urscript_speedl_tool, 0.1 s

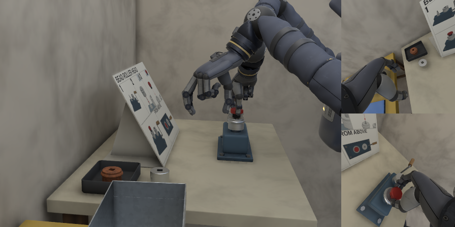R 216 267 1240, 0 100 0, -2 0 100, 34, tips 15 22 124, 24 70 125, 6 71 126, -10 43 56, -22 42 51. L 92 193 903, 0 100 0, 99 0 12, 64, tips 15 -7 124, 23 -86 126, 6 -87 126, -10 -41 66, -21 -39 60. Camera 1215, 0 22 97, 100 -2 0

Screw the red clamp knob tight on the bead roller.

speedl(in_tool([-0.005, 0.003, 0.000, -0.01, 0.02, 1.61]), a=5) # right
rq_move(204) # right
set_thumb([0.000, 0.000, 0.000]) # right
set_index([0.000, 0.000, 0.000]) # right
set_middle([0.000, 0.000, 0.000]) # right
set_ring([0.000, 0.000, 0.000]) # right
set_little([0.000, 0.000, 0.000]) # right
speedl(in_tool([0.000, 0.000, 0.000, 0.00, 0.00, 0.00]), a=5) # left
rq_move(85) # left
set_thumb([0.000, 0.000, 0.000]) # left
set_index([0.000, 0.000, 0.000]) # left
set_middle([0.000, 0.000, 0.000]) # left
set_ring([0.000, 0.000, 0.000]) # left
set_little([0.000, 0.000, 0.000]) # left
